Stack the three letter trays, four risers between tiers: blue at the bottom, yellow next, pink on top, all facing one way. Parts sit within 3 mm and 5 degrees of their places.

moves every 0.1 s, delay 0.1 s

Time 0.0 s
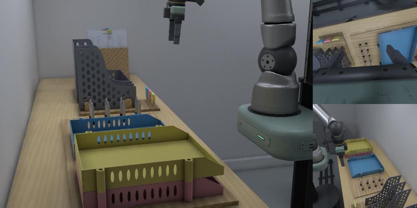C515 R515540631492600500512501401110e583453573

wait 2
R499501500500498500500
R498501500500496501500
R496502499500493501500
R496502499501491501500
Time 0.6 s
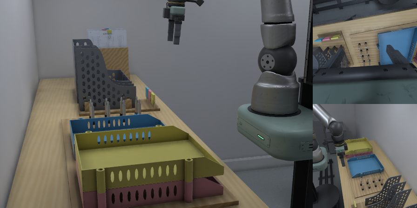C515 R514541631491600499517501401110e582453573

R494503499501488502500
R493504499501485503500
R492505499502483503500
R491505499502481503500
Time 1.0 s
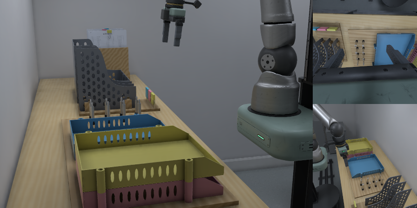C515 R512542630489599499533503406110e582454573

R489505499502478504500
R488506499503476504500
R488506498504475504500
R488507498505473505500
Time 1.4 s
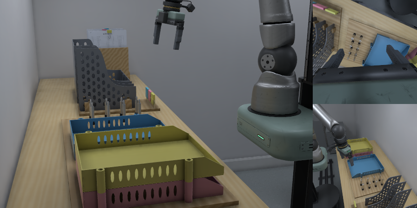C515 R506545629483599498565510425110e580454575

R487507498505472505500
R486507498506471505500
R486507499507470506500
R487507499507469506500
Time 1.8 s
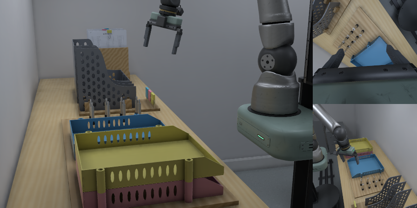C515 R500548628476597498589521460110e578455577

R486507498508469505500
R486507498509469506500
R487507498510469506500
R487507499511469506500
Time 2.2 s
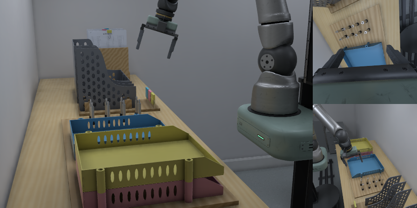C515 R495551628469595497595531508110e576455579

R486507499511470505500
R488506499511471505500
R488506499512471505500
R489506499512472505500
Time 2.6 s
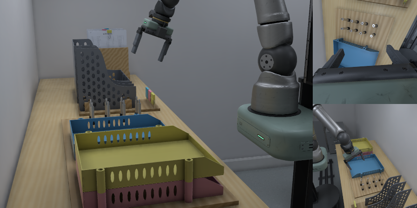C515 R489554627463593497578533554110e575456581

R489505500512474504500e495502502
R490505500512476504500e494501501
R491505499511477504500e496501502
R493505500511478504500
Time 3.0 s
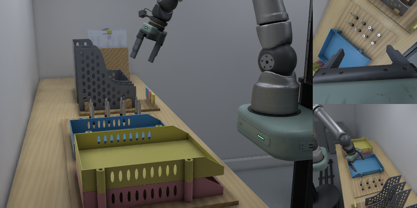C515 R484556627458591498548524584110e573457583

R493505500510480503500
R493504500510483502500
R494503500509485502500
R495503499508486502500
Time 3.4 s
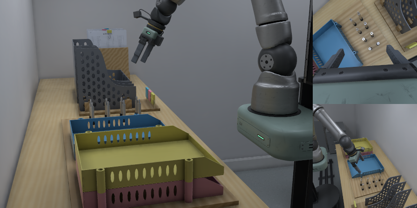C515 R481558627454589499521511597110e571457585

R496503500507488502500e497501500
R497502501505491501500e496500499
R497501500504493501500
R498501501503495501500
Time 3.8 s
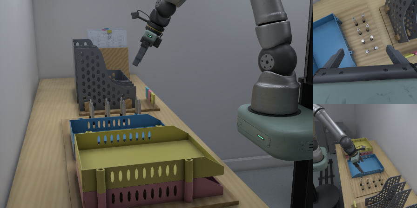C515 R479559627452588500504502600110e570458585

R499501500502497500500
R500500500501499500500
hold
hold
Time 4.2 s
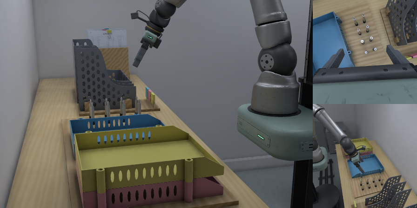C515 R479560627452588500500500600110e570458586

hold
R500508500500500500460
R500516500500500500460
R499525500500500500460
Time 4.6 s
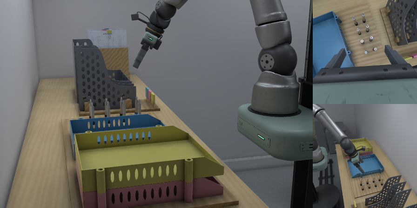C515 R479562627452588500500500600086e570458586

R499530499500500500463
R500526499
R501518500
R501509500
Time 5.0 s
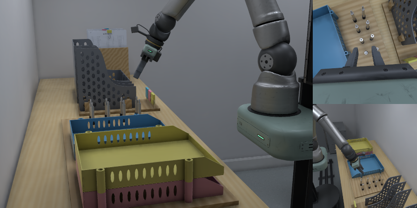C515 R479573627452588500500500600034e566461592

hold
hold
R500500500
R499504500e500504500
R500510500e500511500
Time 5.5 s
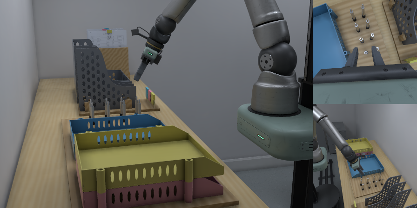C515 R479574627452588500500500600034e565462594

R500516500e500517499
R500522500e499521501
R500527500e498523504
R500525500e499522503
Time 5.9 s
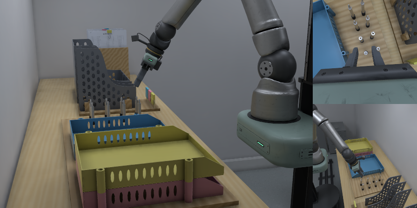C515 R479582627452588500500500600034e565468594

R500520500e500520500
R500518500e500519499
R500519500e500519500
R500520500e500520500
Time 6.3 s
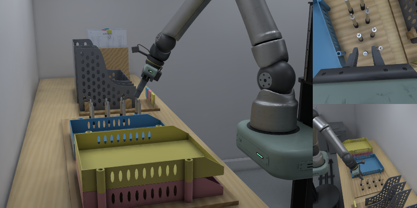C515 R479591627452588500500500600034e564478595

R500520500e500520500
R500519500e500520499
R500519500e501520499
R500518500e501520498
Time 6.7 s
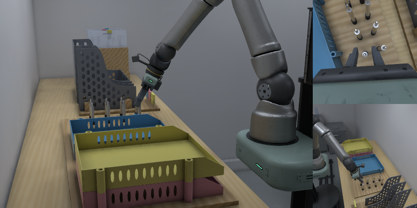C515 R479600627452588500500500600034e564486595

R500515500e502519496
R500509500e502512497
R500503500e501504499
hold
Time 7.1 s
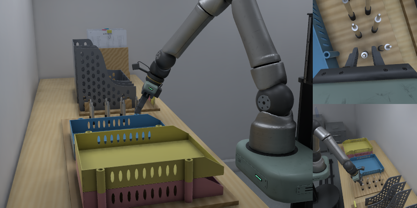C515 R479607627452588500500500600034e565494593

hold
hold
hold
R500500500500500500466
hold
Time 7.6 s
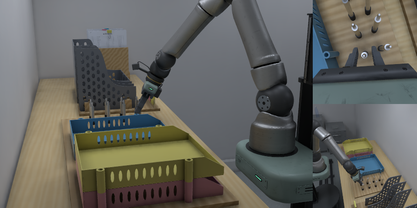C515 R479607627452588500500500600034e565494593

hold
hold
R500497500
R500490500
R500483499
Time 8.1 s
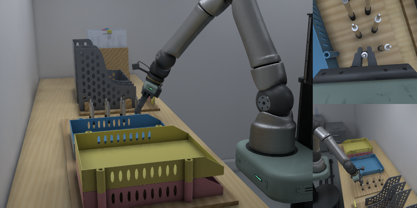C515 R479606627452588500500500600012e565494593

R500477498
R500473492
R499470480
R497473469
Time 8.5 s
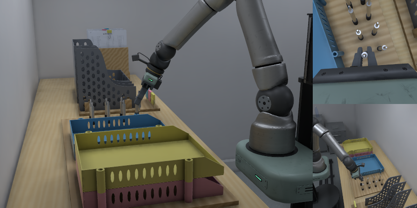C515 R479597625452588500500500600012e569491587

R497480461
R497491461
R497502467
R498510477
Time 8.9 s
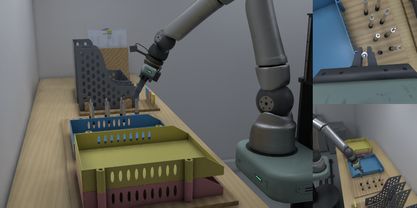C515 R478588610452588501500500600012e574487576

R499513488
R500512496
hold
R500502500
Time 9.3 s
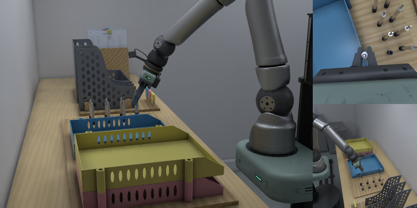C515 R477593603452588500500500600012e573488576

hold
hold
R500506500
R501511500
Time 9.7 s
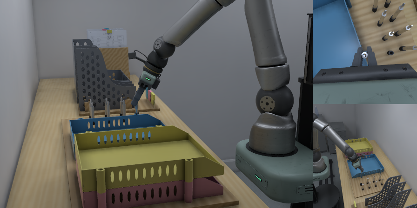C515 R477593603452588500500500600012e573488576

R501514501
R500512501
R500508500
hold
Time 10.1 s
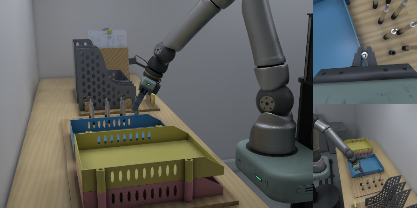C515 R477598604452588500500500600012e570489578

hold
R500501500
R500501500500500500522
hold
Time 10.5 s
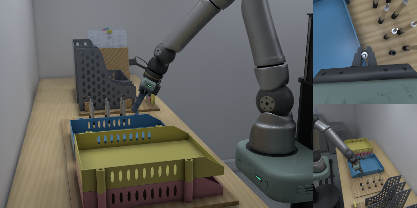C515 R477599603452588500500500600012e570489578

hold
hold
R500498500
R500492500
R499483501
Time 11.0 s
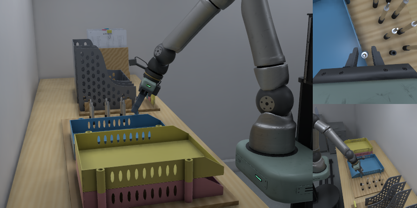C515 R477599603452588500500500600034e570489578

R498472505
R496467511500500501500
R492474519
R488486527500500501500
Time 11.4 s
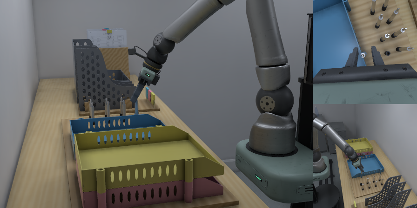C515 R477588606451587500500500600034e574487575

R486502532
R486514531499500501500
R485528524
R486537516500500502500
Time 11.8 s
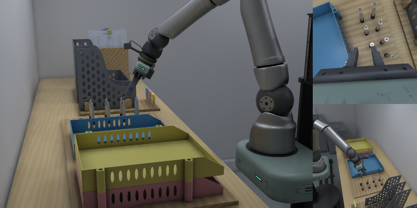C515 R471587618450587500500501600034e568490582

R488537507
R491531504
R493524500
R495517500
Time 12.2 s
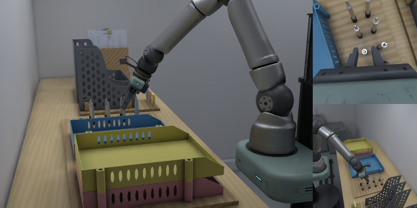C515 R465602623449586499500501600034e559496592

R498508500
hold
hold
R500499500500500500466
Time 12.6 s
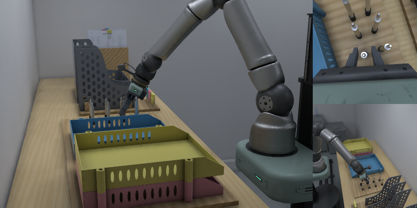C515 R464607623449586499500501600034e557498595

hold
R500500500
hold
R500499500
R500493500
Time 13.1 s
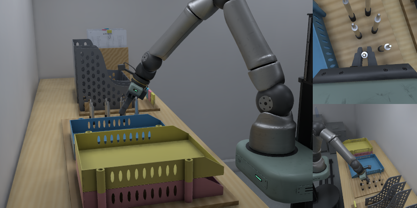C515 R464607623449586499500501600012e557498595

R500484500
R499476499
R495471496
R487469488
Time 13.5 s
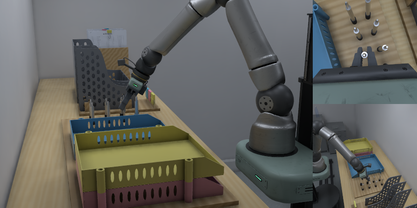C515 R464600623449586499500501600012e559496592

R478469480
R471476473500501500500
R466482470
R464489468
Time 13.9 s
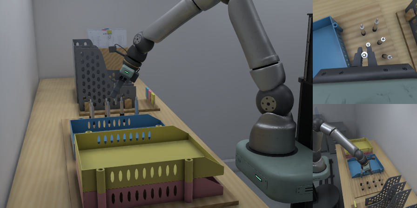C515 R455588615449586500501501600012e558494584

R464492468
R464497467
R464502467
R469512472
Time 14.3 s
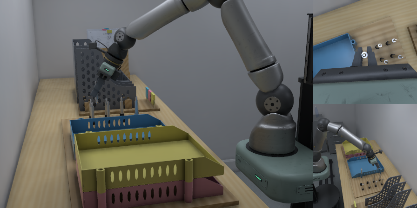C515 R440584600449586500501501600012e549497579

R476519479
R487519488500501501500
R495516495
R500509499
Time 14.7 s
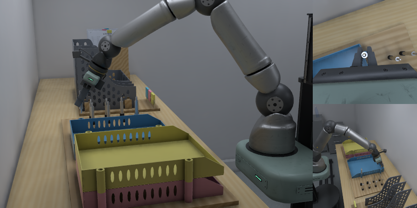C515 R429591591449586500501501600012e540502575

hold
hold
hold
R500506501
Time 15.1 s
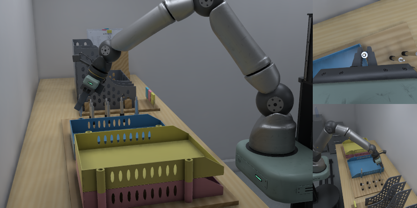C515 R429593591448586500502501600012e539502575

R500511501
R500514500
R500512500
R500507500
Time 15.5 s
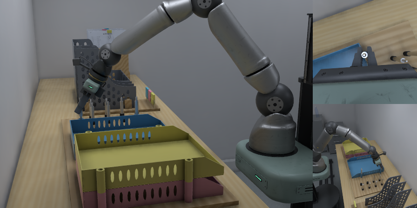C515 R429597591448586500502501600012e537503576

hold
R500501500
hold
R500501500500500500522
hold
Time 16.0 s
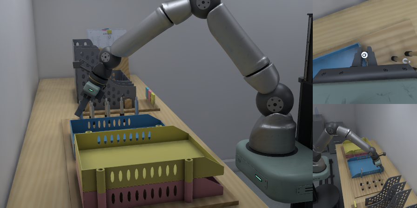C515 R429599591448586500502501600012e537504576

hold
hold
R500498500
R502492500
R505483501
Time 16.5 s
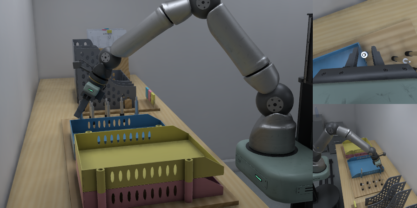C515 R429599591448586500502501600034e537504576

R510472503500500499500
R515465506
R520465513500499499500
R525473521
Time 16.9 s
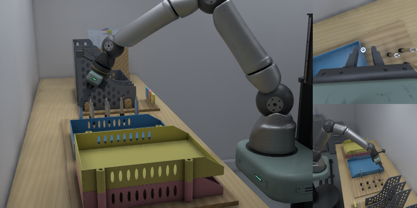C515 R433588592449586500502500600034e544499575

R527488529500500499500
R527503534
R524516536500500499500
R522525535
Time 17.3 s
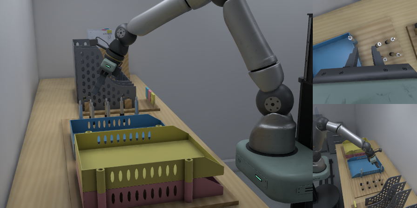C515 R444582604450587500501500600034e553495579

R516534530500499499500
R509538524
R502537515501500499500
R497532506
